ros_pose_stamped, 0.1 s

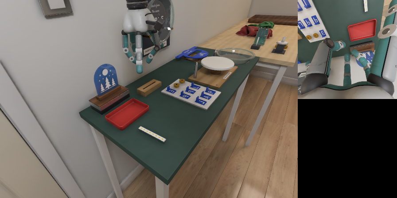R 653 -43 206, 0 -1 -100, 78 63 0, 24, tips 0 -22 146, 113 -37 129, 11 16 146, -12 16 146, -113 -37 129. Camera 205 201 398, 71 -41 -57, -53 -84 -5
pose: {position: {x: 0.6531, y: -0.0430, z: 0.2062}, orientation: {x: 0.431, y: 0.903, z: -0.003, w: 0.002}}
gripper: {position: 0.0243}
thumb: {thumb_x: 0.0000, thumb_y: -0.0217, thumb_z: 0.1459}
index: {index_x: 0.1125, index_y: -0.0366, index_z: 0.1295}
middle: {middle_x: 0.0115, middle_y: 0.0157, middle_z: 0.1463}
ring: {ring_x: -0.0115, ring_y: 0.0156, ring_z: 0.1463}
little: {little_x: -0.1125, little_y: -0.0366, little_z: 0.1295}

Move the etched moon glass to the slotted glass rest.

pose: {position: {x: 0.6767, y: -0.0187, z: 0.2092}, orientation: {x: 0.466, y: 0.885, z: -0.001, w: -0.002}}
gripper: {position: 0.0236}
thumb: {thumb_x: 0.0000, thumb_y: -0.0197, thumb_z: 0.1459}
index: {index_x: 0.1129, index_y: -0.0358, index_z: 0.1291}
middle: {middle_x: 0.0113, middle_y: 0.0158, middle_z: 0.1468}
ring: {ring_x: -0.0113, ring_y: 0.0158, ring_z: 0.1468}
little: {little_x: -0.1129, little_y: -0.0358, little_z: 0.1291}
